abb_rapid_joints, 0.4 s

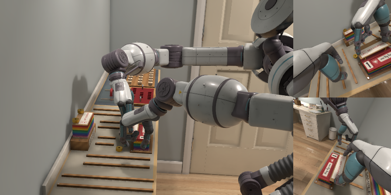R joints 119 15 -78 79 112 -72 -25, 717 184 92, -28 0 -96, -1 100 0, 65, tips 21 2 153, 21 120 155, 9 56 78. L joints -22 105 55 122 68 -53 58, 692 335 77, 0 -14 -99, -100 -1 0, 22, tips 22 -29 153, 23 -87 155, 9 -54 93. Torso joints 283. Base. Camera 616 1489 681, 3 -94 -35, -100 -5 4
T_ROB_R: MoveAbsJ [119.2,15.3,-78.3,79.1,111.9,-71.7,-25.3], vmax, fine, tool0;
T_ROB_R: g_MoveTo 65.4;
T_ROB_R: Set_thumb [21.3,1.9,153.5];
T_ROB_R: Set_index [21.3,119.7,154.8];
T_ROB_R: Set_middle [8.5,55.8,78.5];
T_ROB_L: MoveAbsJ [-22.1,104.9,54.7,122.3,68.2,-52.7,58.2], vmax, fine, tool0;
T_ROB_L: g_MoveTo 21.5;
T_ROB_L: Set_thumb [21.5,-28.9,153.3];
T_ROB_L: Set_index [22.5,-87.2,154.6];
T_ROB_L: Set_middle [8.7,-54.5,93.1];
Set_torso [282.5];
Set_base [0.0,0.0,0.0];

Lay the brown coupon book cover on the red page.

T_ROB_R: MoveAbsJ [119.1,17.9,-79.3,86.4,111.3,-68.8,-21.0], vmax, fine, tool0;
T_ROB_R: g_MoveTo 50.0;
T_ROB_R: Set_thumb [21.2,12.3,154.1];
T_ROB_R: Set_index [21.4,110.3,156.2];
T_ROB_R: Set_middle [8.6,55.9,78.4];
T_ROB_L: MoveAbsJ [-22.0,104.9,54.8,122.4,68.4,-52.8,58.1], vmax, fine, tool0;
T_ROB_L: g_MoveTo 21.6;
T_ROB_L: Set_thumb [21.5,-29.8,153.0];
T_ROB_L: Set_index [22.5,-87.6,155.2];
T_ROB_L: Set_middle [8.6,-54.9,93.0];
Set_torso [281.3];
